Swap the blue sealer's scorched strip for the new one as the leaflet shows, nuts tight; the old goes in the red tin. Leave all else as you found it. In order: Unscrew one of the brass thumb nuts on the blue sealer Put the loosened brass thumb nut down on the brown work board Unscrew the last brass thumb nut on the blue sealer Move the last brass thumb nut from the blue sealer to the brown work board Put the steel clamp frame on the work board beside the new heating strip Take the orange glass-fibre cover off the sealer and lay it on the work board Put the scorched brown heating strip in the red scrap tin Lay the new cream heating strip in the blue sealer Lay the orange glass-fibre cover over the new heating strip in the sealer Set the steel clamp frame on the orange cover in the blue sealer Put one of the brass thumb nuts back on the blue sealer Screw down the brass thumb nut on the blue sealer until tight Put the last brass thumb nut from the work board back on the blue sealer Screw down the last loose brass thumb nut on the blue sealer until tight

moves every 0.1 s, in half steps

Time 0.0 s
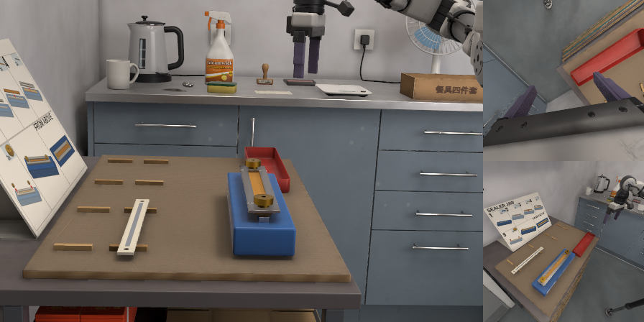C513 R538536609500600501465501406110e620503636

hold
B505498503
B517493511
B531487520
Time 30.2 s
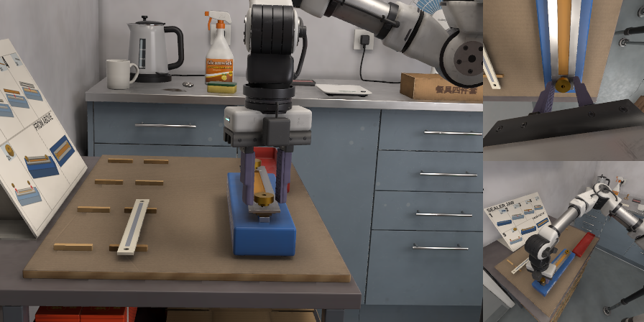C513 R510567471500600500596500529037e520488558

R500498500
R500498500
hold
hold
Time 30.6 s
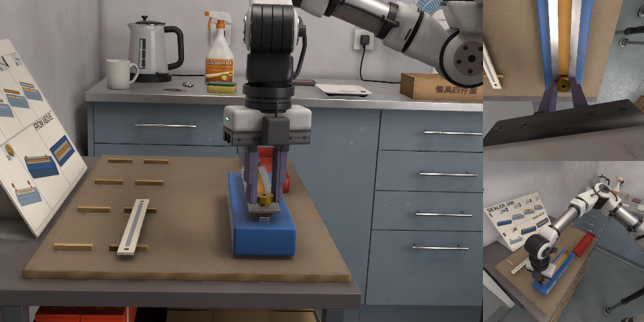C513 R510566471500600500596500528026e520488558

hold
R500500500501500498494
hold
hold
R500500500500454500500
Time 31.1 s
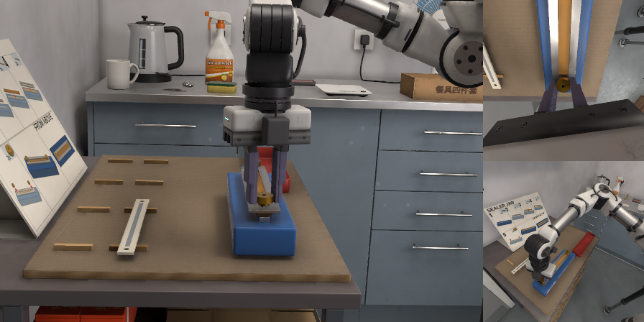C513 R510566471500600500596500528025e520488558

R500500500500406500500
R500500500500384500500
R500500500500384500500
R500500500498384499500
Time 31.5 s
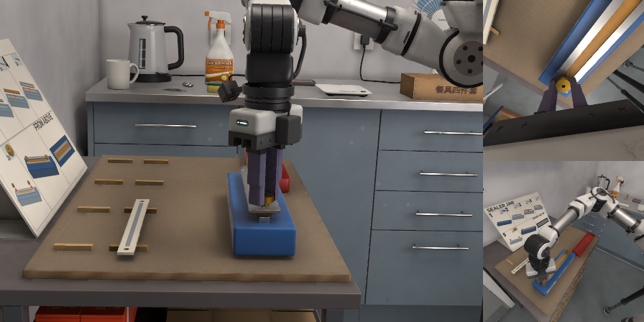C513 R510566471500600500552500586025e518493559

R500500500498384499500
R502500501500384500500
R502500501498384499500
R502500501498384499500
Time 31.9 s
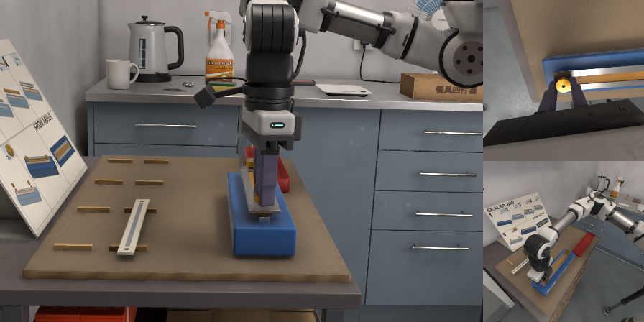C513 R510566471500600500471500596025e517498560

R500500500498384499500
R500502500498384499500
R502502501498384499500
R502502501498384499500
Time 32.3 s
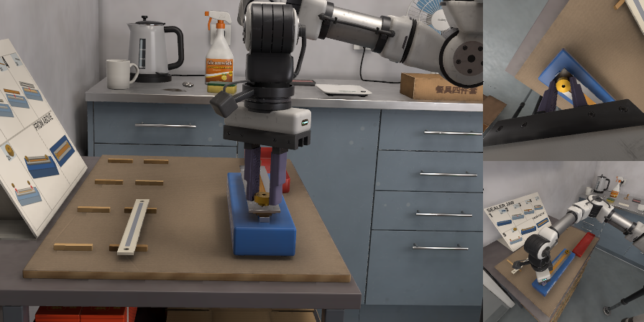C513 R510566471500600500410500543025e516502560

R502502501498384499500
R502502501498382499500
R500502500498382499500
R500502500500384500500
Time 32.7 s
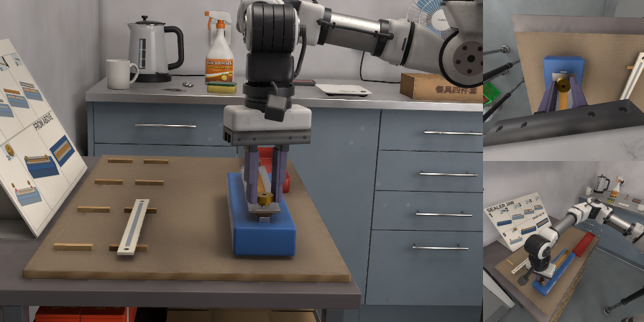C513 R510566471500600500408500461025e515506561

R500502500500384500500
R500502500498384499500e497524503
R502502501498384499500
R500502500500384500500
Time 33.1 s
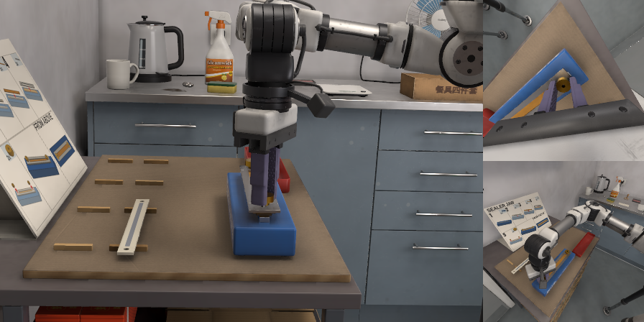C513 R510566471500600500467500406025e515509561

R500502500500384500500
R500502500498384499500
R500502500500384500500
R500502500500384500500
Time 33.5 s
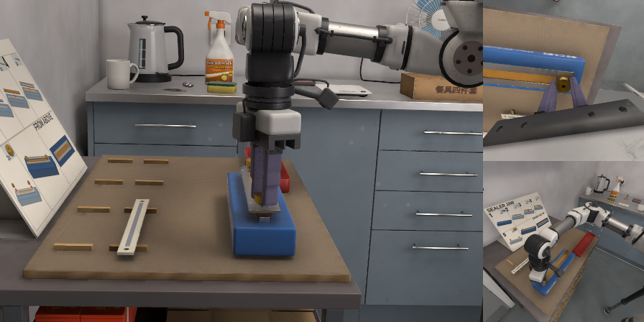C513 R510566471500600500548500412025e515511561

R500502500498390499514
R500502500498430499512
R500502500500472500500
hold
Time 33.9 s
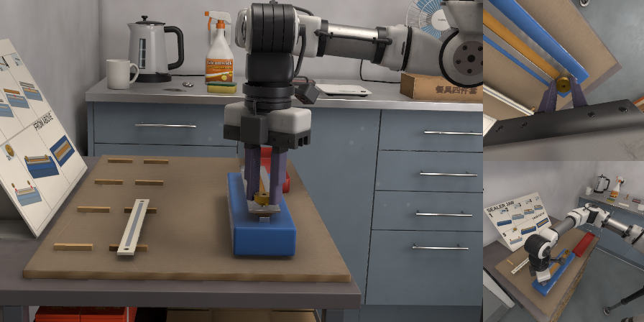C513 R510566471500600500585500447025e514512561

hold
hold
hold
hold
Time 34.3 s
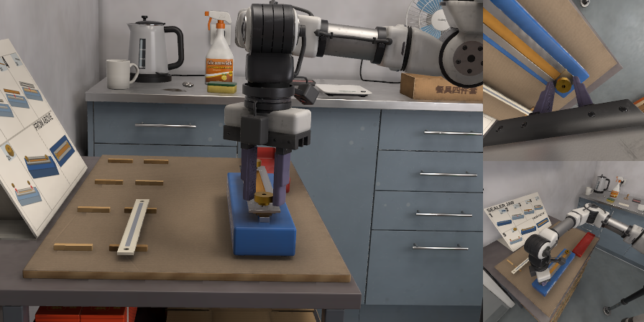C513 R510566471500600500585500448037e514513561

hold
hold
R500498500500546500500
R500500500500594500500
R500500500500616500500
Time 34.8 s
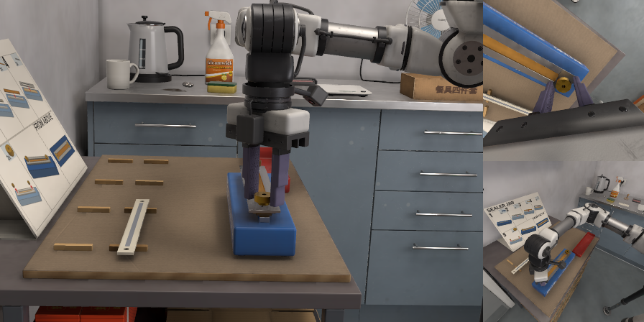C513 R510566471500600500565500424037e515511561

R500500500500616500500e501494498
R500500500500616500500
R500500500501616498500
R500498500501616498500
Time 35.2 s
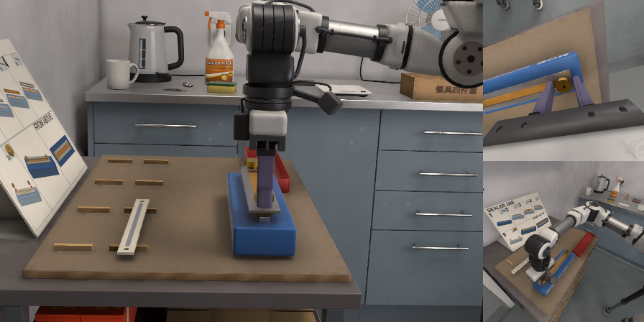C513 R510566471500600500487500401037e515510561

R500500500500616500500
R500500500502616501500
R500500500502616501500
R500500500500616500500
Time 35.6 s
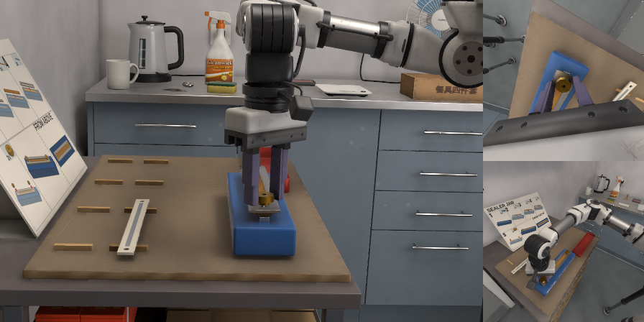C513 R510566471500600500417500444037e515506560

R502500501500616500500e501492503
R499500502500616500500
R500500500500616500500
R500500500500616500500
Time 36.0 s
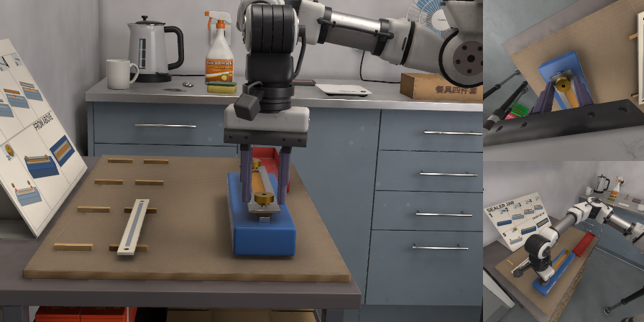C513 R510566471500600500401500513037e516504561

R500500500502616501500
R500500500503616499500
R500500500500616500500
R500500500500616500500
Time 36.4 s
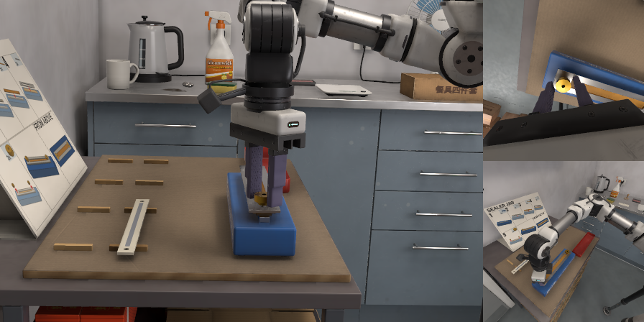C513 R510566471500600500452500588037e516500560

R500500500500616500500
R498498499500616500500
R500500500502616501500
R500500500503616499500
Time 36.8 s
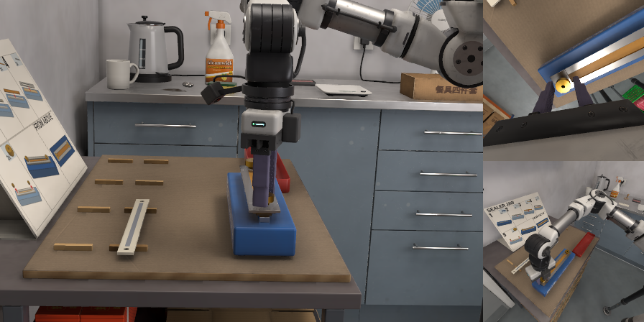C513 R510566472500600500533500594037e518495560

R501500498500616500500
R500500500500616500500
R500498500500608500500
R499500502500570500500
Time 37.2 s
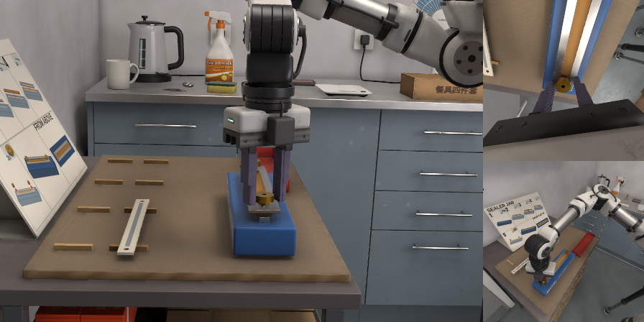C513 R510566471500600500592500540037e520489558

R500500500500528500500
hold
R500500500500500500484
hold
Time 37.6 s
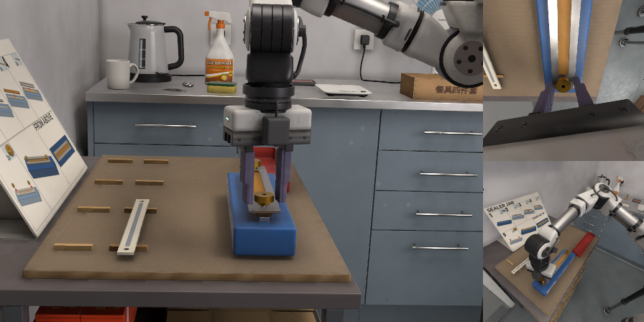C513 R510566471500600500596500528037e520488558

R500498500
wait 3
R500500500500500500494
hold
hold
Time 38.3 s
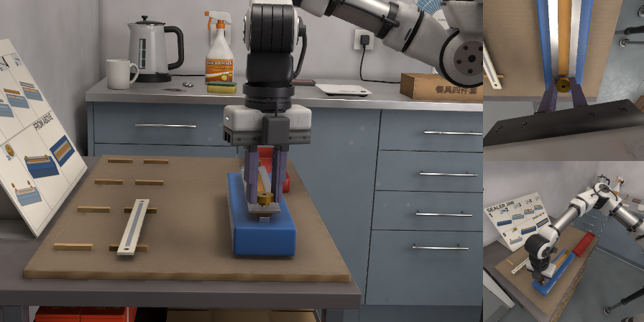C513 R510566471500600500596500528025e520488558

R500500500500452500500
R500500500500406500500
R500500500500386500500e489536509
R500500500500386500500
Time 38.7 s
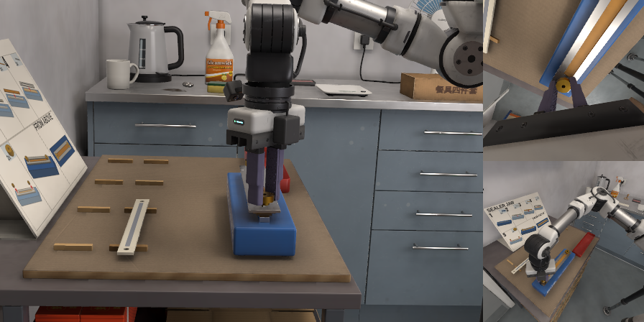C513 R510566471500600500561500579025e519492559

R502500501500384500500
R502500501500384500500
R502500501500384500500
R502500501498384499500
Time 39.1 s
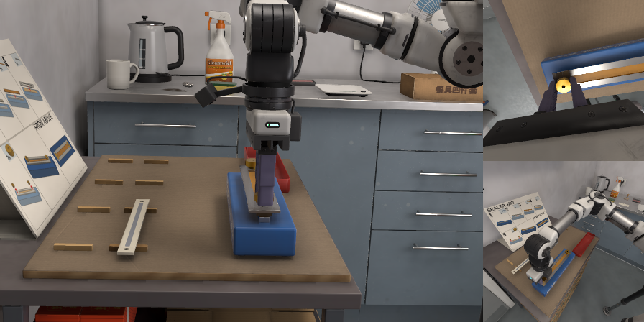C513 R510566471500600500492500600025e517498560

R502500501498384499500
R502500501500384500500
R502500501500384500500
R502500501499382497500
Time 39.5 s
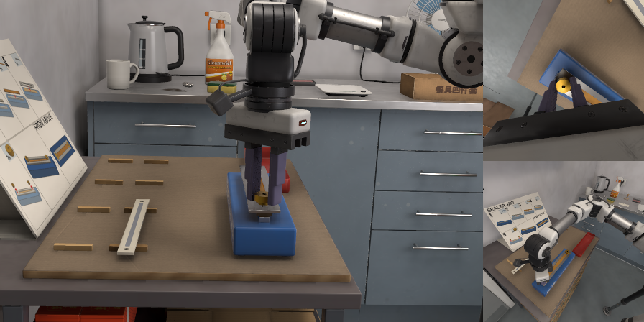C513 R510566471500600500415500553025e516502560

R501500503499382497500
R501500503498384499500
R501500503500384500500
R501500503500384500500
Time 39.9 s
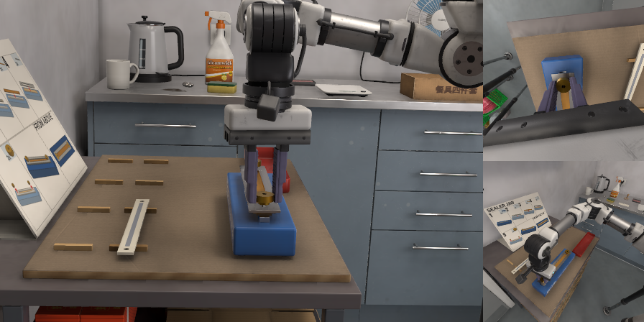C513 R510566471500600500404500471025e515505561

R499500502500384500500
R499500502500384500500
R500500500500384500500
R500500500500392500500
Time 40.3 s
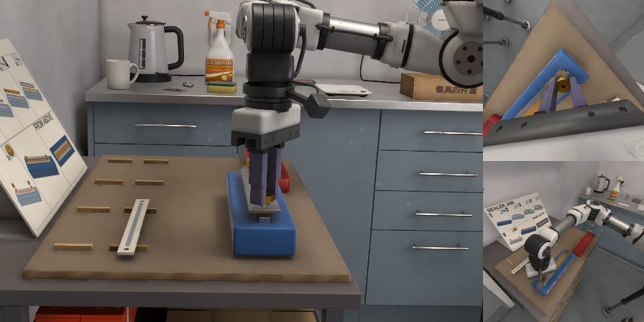C513 R510566471500600500448500415025e515508561

R500496500500430500500
R500494500
R500494500
hold
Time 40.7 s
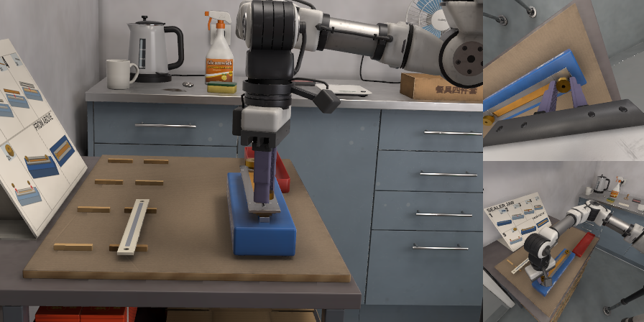C513 R510565471500600500476500403025e515509561

hold
hold
R500490500
R497480501500502500500
R489482501500512500500
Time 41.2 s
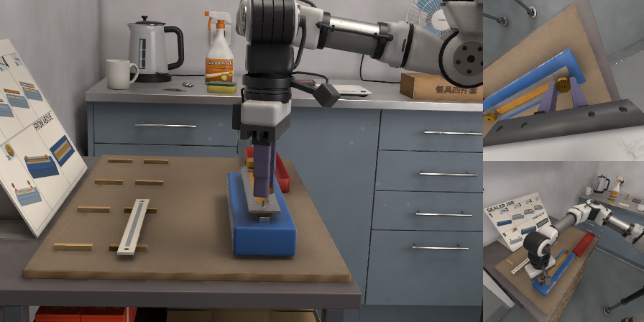C513 R510563471500600500475500403025e515508561

R477492499500524500500
R469500498500534500500
R465500499500538500500
R465500499500538500500
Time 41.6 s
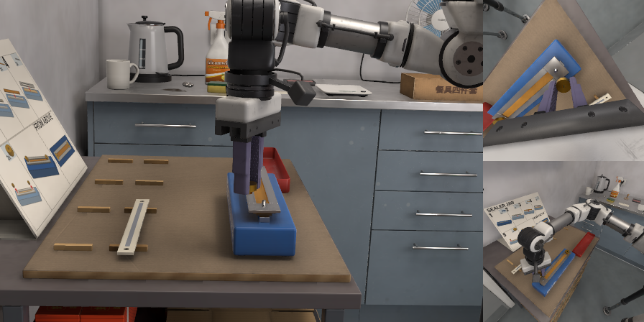C513 R503562471500600500452500412025e515507560

R465500499500538500500
R465500499500538500500e498508493
R465500499500540500500e499504491
R466502499500540500500e499502491
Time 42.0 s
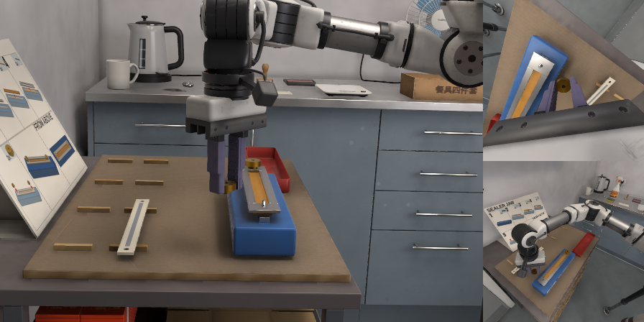C513 R496562471501600500429500429025e515507558

R468504500499538502500
R473506499499538502500
R475510498502538501500
R477514499500538500500
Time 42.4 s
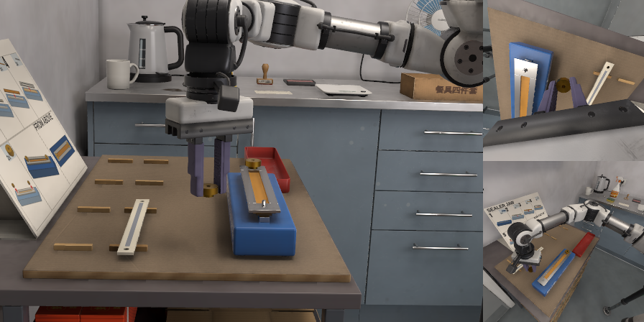C513 R490564470500600500413500451025e515508557

R482518498500538500500
R485522501500540500500
R489524501500540500500
R494528500500538500500
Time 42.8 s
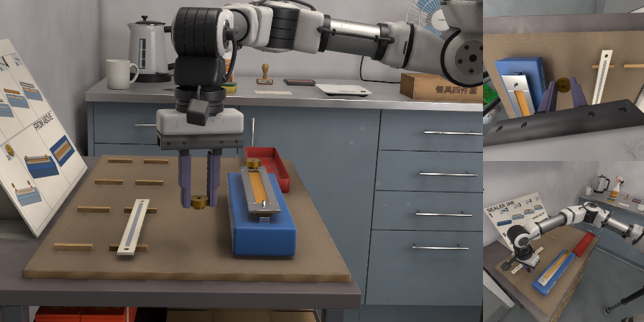C513 R487569470500600500402500478025e515509556

R498532499500538500500
R500534500500538500500
R500534500500538500500
R500534500500538500500
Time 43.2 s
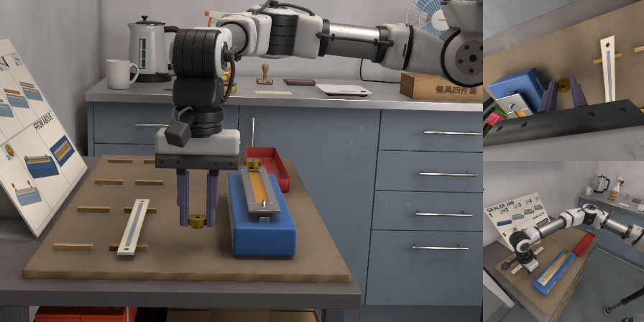C513 R487576470501600500400501506025e514512556

R500534500502536501500
R500526500502528501500
R500520500500520500500
R500516500
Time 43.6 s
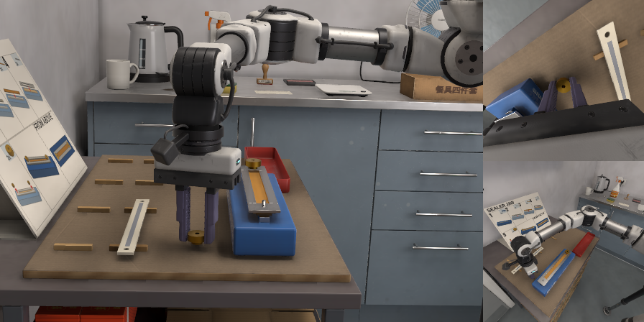C513 R487581470500600500403500525025e514514555

R500516500500504500500
R500510500
R500504500500500500515
hold
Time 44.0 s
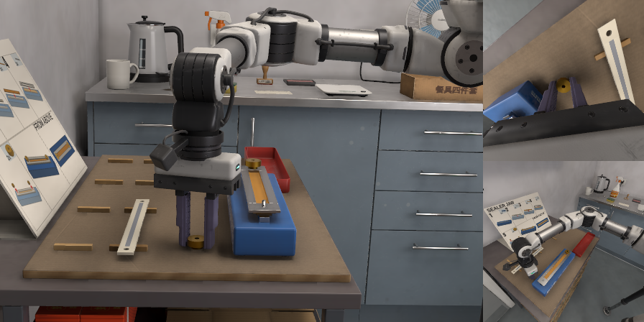C513 R487583470500600500403500525025e514515555

hold
hold
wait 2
R500488500
R500474500500502500500
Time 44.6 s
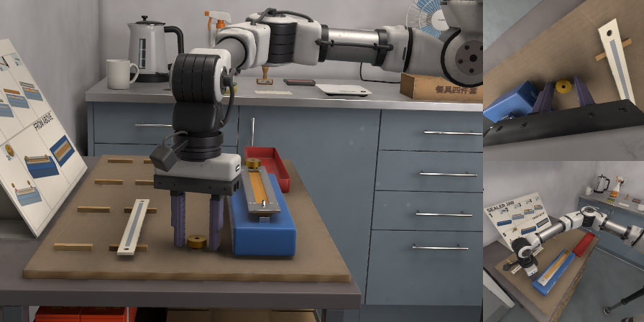C513 R487582470500600500403500525040e514515555

R500454500500512500500
R500440500500524500500
R502432507500532500500
R506434515500536500500
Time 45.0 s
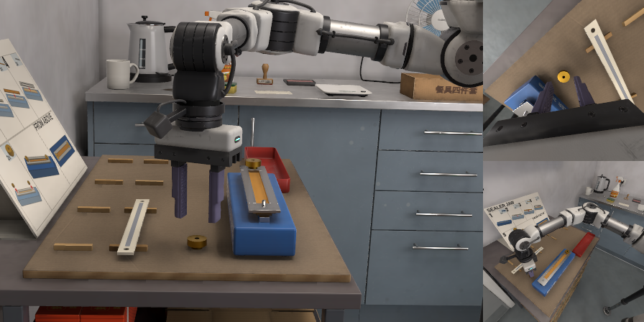C513 R487571471500600500408500539040e515509556

R508442526500536500500
R513454536500536500500
R519470551500538500500
R523484563500538500500
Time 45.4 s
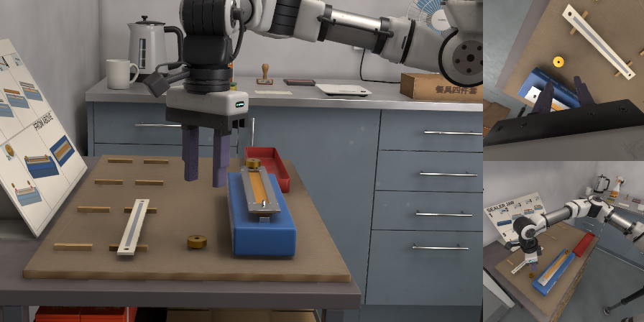C513 R490561478500600499422500562040e516503564

R526494572501536498500
R529498577501536498500
R530500580501536498500
R530500580501536498500
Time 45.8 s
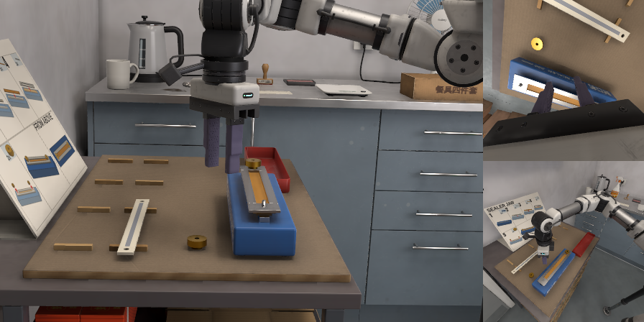C513 R496560494500600499441500581040e520500581

R530502580500536500500
R530502580502538501500
R530500580503538499500
R529500577501536498500e541496571
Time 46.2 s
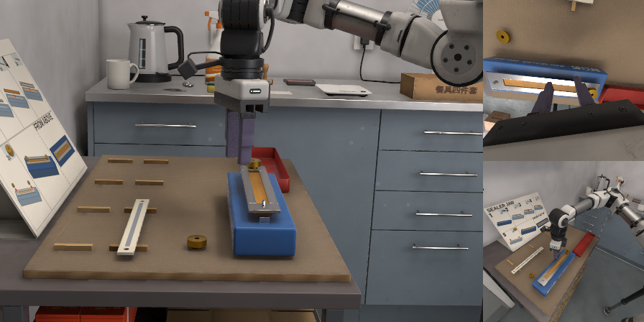C513 R502561511500600500465500594040e527496597

R528502573501534498500
R524502565500530500500
R517500548500522500500
R512500532501514498500
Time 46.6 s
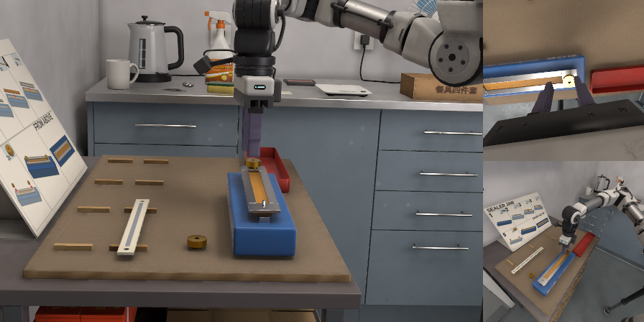C513 R507561524500600500486500599040e536496609

R506500515
R501500504500502500500
hold
R500500500
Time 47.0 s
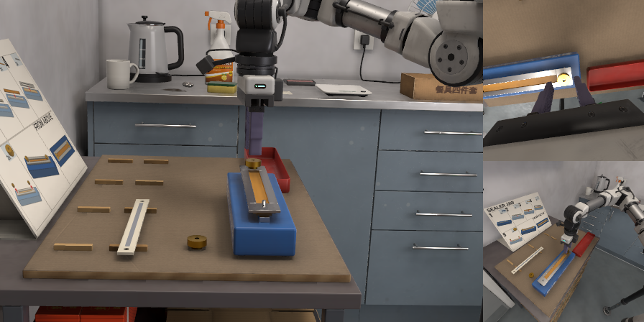C513 R508561526500600500489500599040e537495611

R500502500
R502512501
R501524503500500500497
R501530503500500500507
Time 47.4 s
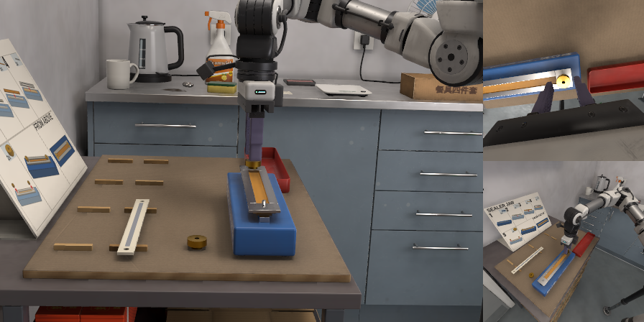C513 R508564526500600500489500599040e537496611

R502526501500508500500
R501516498502546501500
R500506500501586498500
R500500500501608498500
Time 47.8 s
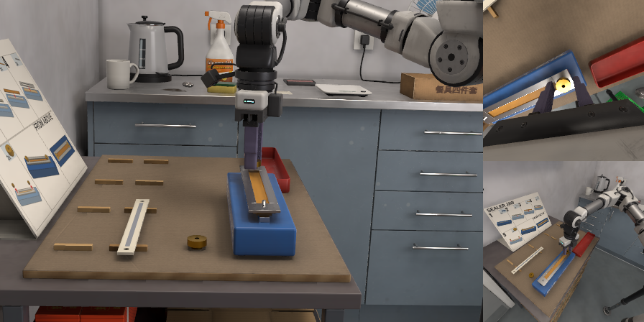C513 R508567527501600500529500596037e536496610

R500498500500612500500
R500500500502614501500e502484494
R500500500500614500500e497512501
R500500500500614500500
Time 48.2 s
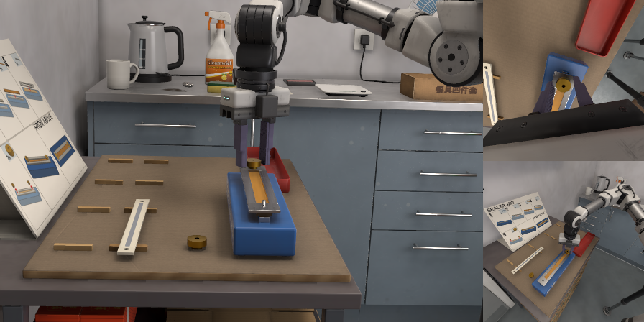C513 R508567526500600500590500544037e537493610

R500500500500606500500
R500500500501568498500
hold
R500500500500504500500
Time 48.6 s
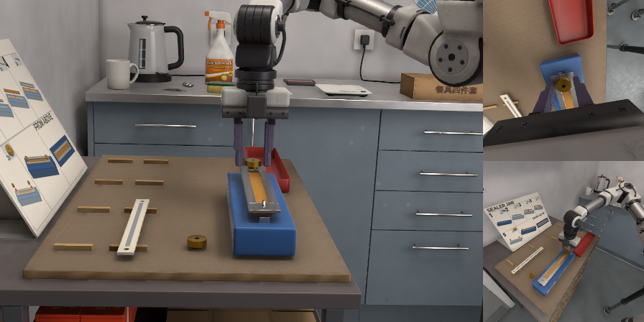C513 R508567526501600500600499505037e538490609

R500500500500500500481
hold
hold
hold
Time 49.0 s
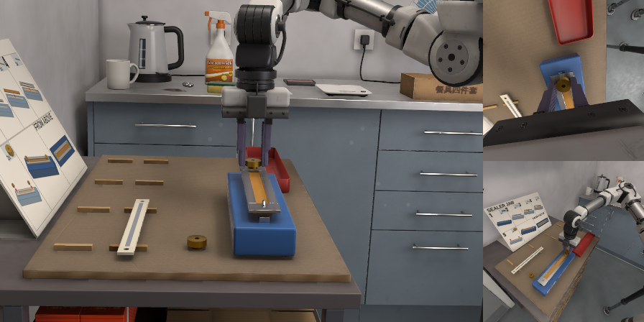C513 R508567526501600500600499505027e538490609

hold
hold
R500500500499454502500
R500500500499406502500e495530509
R500500500499384502500
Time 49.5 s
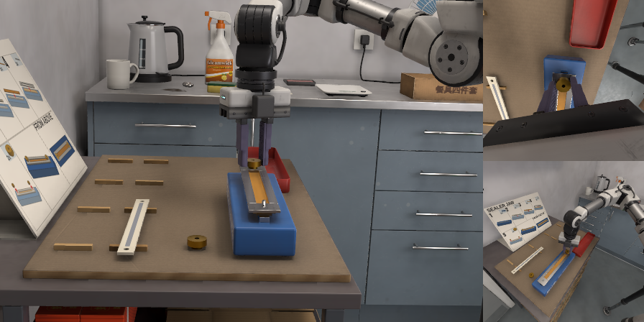C513 R508567526500600500593500536027e537493610

R500500500500384500500
R500500500500384500500
R500500500497384501500
R500500500497384501500
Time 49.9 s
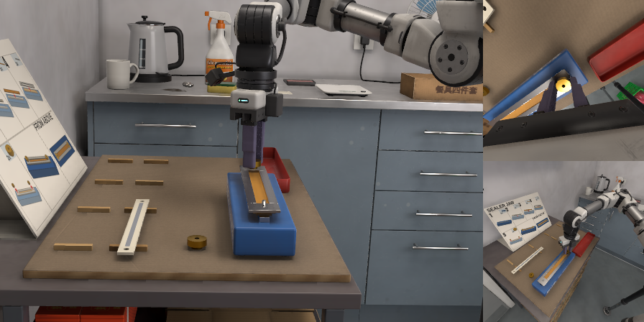C513 R508567526500600500526500596027e536499611

R500502500498384499500e496532507
R500502500500384500500
R502502501498384499500
R502502501498384499500
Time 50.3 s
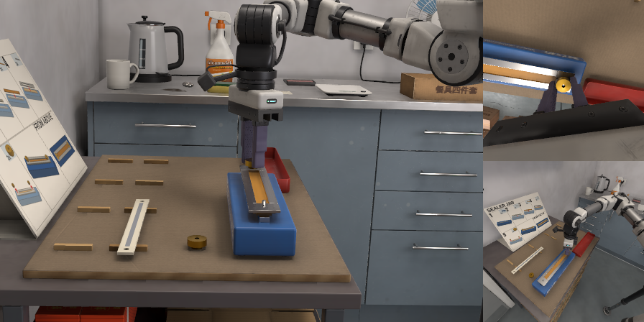C513 R508567526500600500446500584027e535504611

R501502503497384501500
R501502503498382499500
R499502502500384500500e497524501
R499502502500384500500
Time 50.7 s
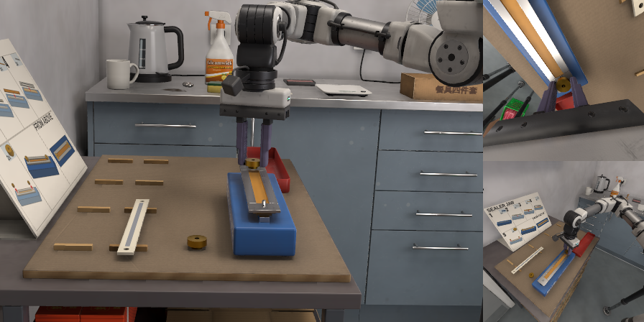C513 R508567526500600500401500516027e535508612

R499502502500384500500
R499502502500384500500
R499502502500384500500
R499502502500384500500
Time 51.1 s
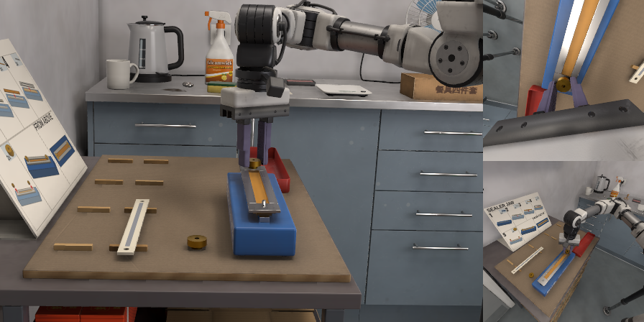C513 R508567526500600500422500437027e534512612

R499502502500384500500
R499502502500384500500e499524504
R499502502498384499500
R499502502498384499500
